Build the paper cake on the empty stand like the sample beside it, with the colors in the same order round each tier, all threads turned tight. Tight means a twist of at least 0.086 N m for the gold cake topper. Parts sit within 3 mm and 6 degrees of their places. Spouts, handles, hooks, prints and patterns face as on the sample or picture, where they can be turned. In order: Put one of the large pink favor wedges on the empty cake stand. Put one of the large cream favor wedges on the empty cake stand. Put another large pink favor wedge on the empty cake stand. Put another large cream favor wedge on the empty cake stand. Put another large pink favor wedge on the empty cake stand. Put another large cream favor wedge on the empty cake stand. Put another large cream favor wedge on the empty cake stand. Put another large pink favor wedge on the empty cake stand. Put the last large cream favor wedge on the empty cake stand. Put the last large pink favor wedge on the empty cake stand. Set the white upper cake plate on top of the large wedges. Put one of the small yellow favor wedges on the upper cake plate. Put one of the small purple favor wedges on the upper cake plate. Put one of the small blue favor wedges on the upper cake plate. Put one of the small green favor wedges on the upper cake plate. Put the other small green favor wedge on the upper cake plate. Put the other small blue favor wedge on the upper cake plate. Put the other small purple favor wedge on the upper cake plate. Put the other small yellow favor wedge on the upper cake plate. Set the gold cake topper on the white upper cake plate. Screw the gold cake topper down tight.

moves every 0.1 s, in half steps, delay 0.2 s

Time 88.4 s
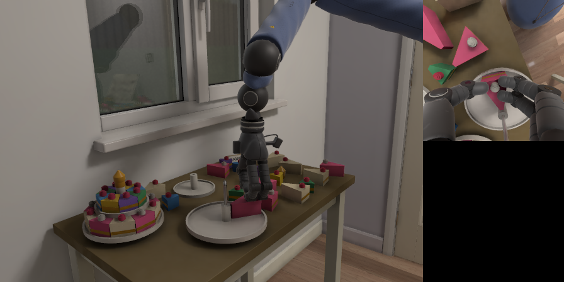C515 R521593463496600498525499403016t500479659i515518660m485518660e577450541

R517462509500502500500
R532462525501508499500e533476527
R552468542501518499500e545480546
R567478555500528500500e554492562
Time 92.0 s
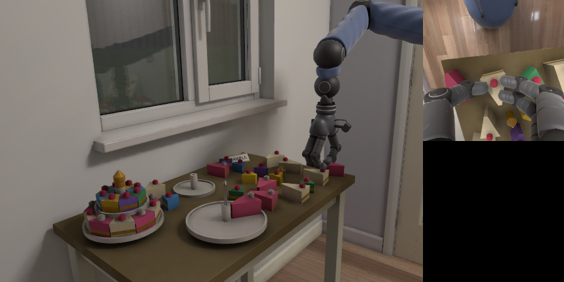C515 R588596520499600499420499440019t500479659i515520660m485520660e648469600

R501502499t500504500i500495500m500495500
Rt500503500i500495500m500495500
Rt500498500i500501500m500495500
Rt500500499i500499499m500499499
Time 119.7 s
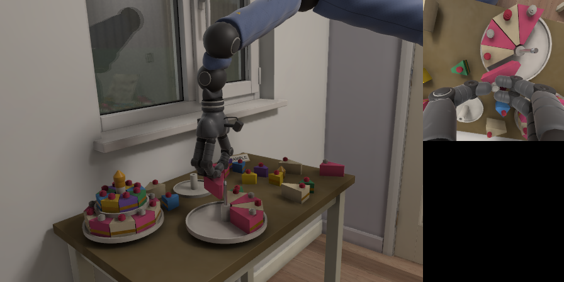C515 R498581474500600499442499418004t500485658i515512660m485512660e576454541

R509542486494498500500e490536507
R508540485
R506530489t500503498i500497498m500497498
R505516493t500501500i500499500m500499500
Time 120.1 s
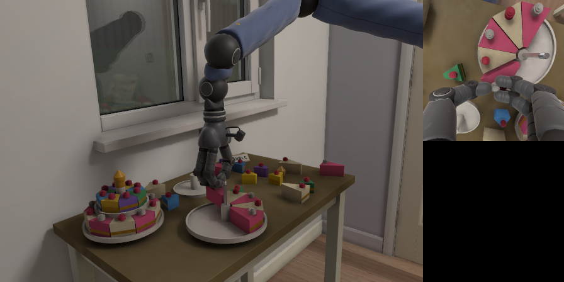C515 R500589473500600495444496418004t500485658i515512660m485512660e575459543

R503510497t500499500i500501500m500501500
Rt500498500i500502500m500502500
Rt500497500i500504500m500504500
Rt500495500i500505500m500505500
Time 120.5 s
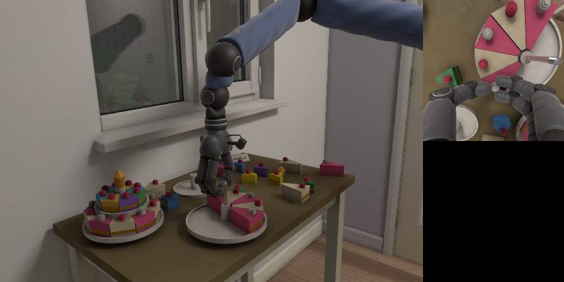C515 R500593472500600495444496418006t500484659i515513661m485513661e574462543

Rt500497500
Ri500503500
hold
hold
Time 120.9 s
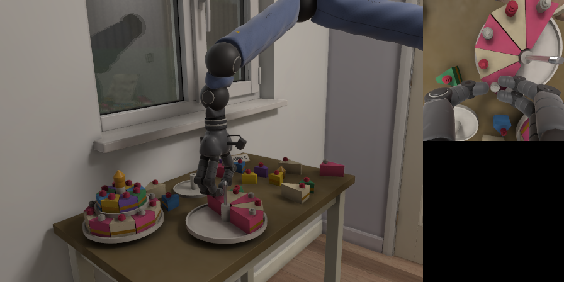C515 R500593472500600495444496418015t500480658i515518661m485518660e574462544

R501494499
R501488499
R500480497t500499500i500501499m500502499
R496468501
R488460508i500501500
R471462522t500499500m500501500e500484492
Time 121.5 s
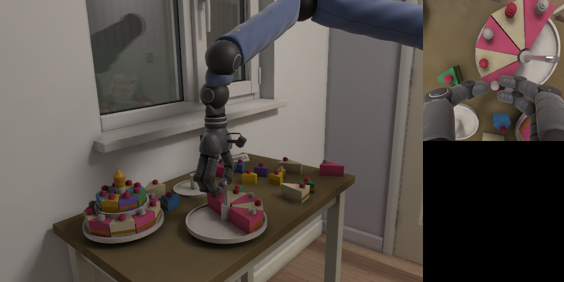C515 R500592472500600494444495418016t500480658i515519660m485519660e574461544

R451472535503502500500e494490484
R432484547503504500500e485500478
R421494554501506501500e480514478
R418500559503508503500e477518475
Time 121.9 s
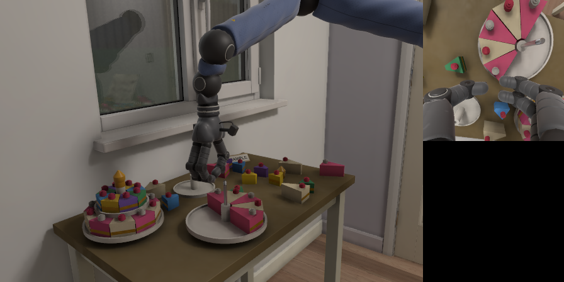C515 R494584477500600495443496418019t500479658i515520660m485520660e575457542

R418504559506508503500e473522468
R417506558507510505500e469526463
R419510556507512505500e466532460
R419514556507510505500e465550465
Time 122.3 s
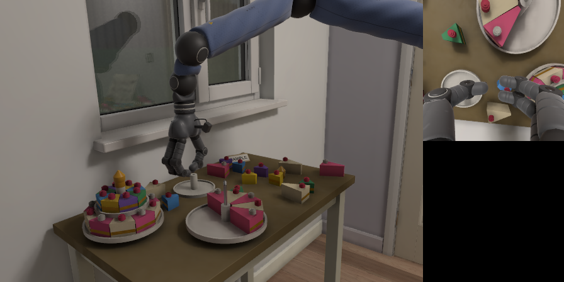C515 R476585490499600497439497421019t500479658i515520660m485520660e571460537

R423518555505508506500e462566467
R434522547505508506500
R449522536506506503500
R469516520
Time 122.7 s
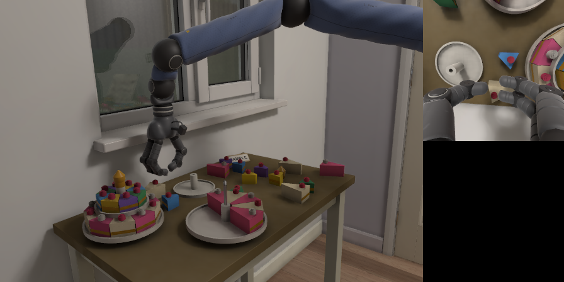C515 R457589504497600500433498426019t500479658i515520660m485520660e562471528

R486514508503502503500
R497506503
R503502500
R503500497
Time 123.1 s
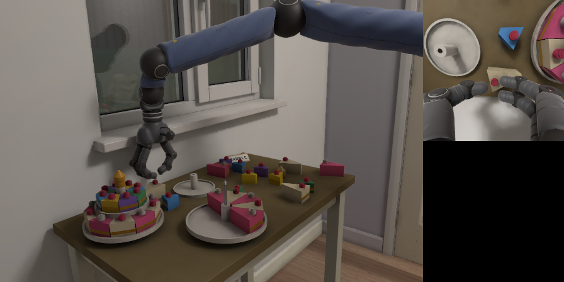C515 R451593509496600502431499427019t500479658i515520660m485520660e560475525

hold
hold
hold
hold
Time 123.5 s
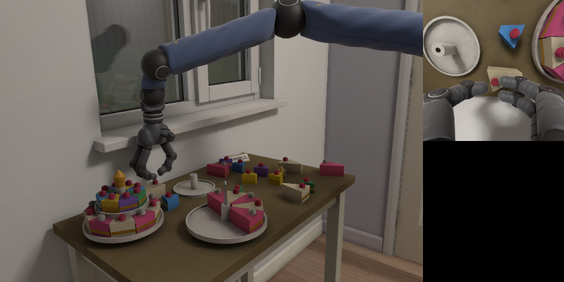C515 R451593509496600502431499427019t500479658i515520660m485520660e560475525

R501504499
R500512500
R499520499
R500524497t500504500i500496500m500496500
R501518499t500505500i500495500
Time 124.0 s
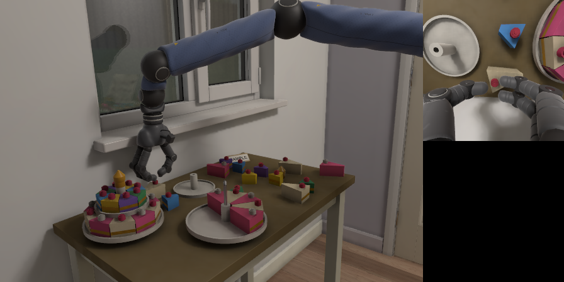C515 R451595509496600502431499427019t500479658i515520660m485520660e559476525

R503508500t500505500i500495500m500495500
Rt500504500i500495500m500495500
R503500497i500495500m500496500
Rt500498500i500499500m500495500
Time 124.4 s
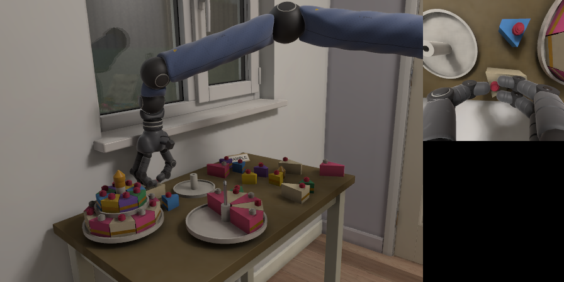C515 R450599509496600502431499427009t500483658i515515660m485516660e559479525

Rt500500499i500499499m500500499
Rt500502498i500499498m500499499
Rt500504498i500498499
Rt500503499
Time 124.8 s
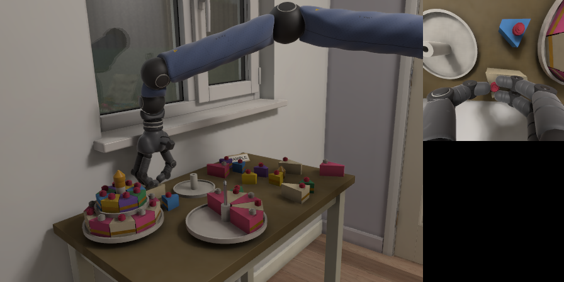C515 R450599509496600502431499427007t500484658i515513659m485513659e559479525

hold
R504496496m500498500
R509494492
R512494489t500501500i500499500m500499500
R512494489t500500499i500500499m500500499
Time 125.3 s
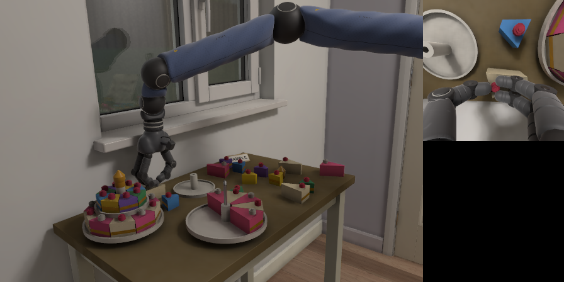C515 R451599509496600502431499427006t500484658i515513660m485513660e559479525

R510496490t500498500i500502500m500502500
Rt500497500i500503500m500503500
Rt500497500i500504500m500504500
hold
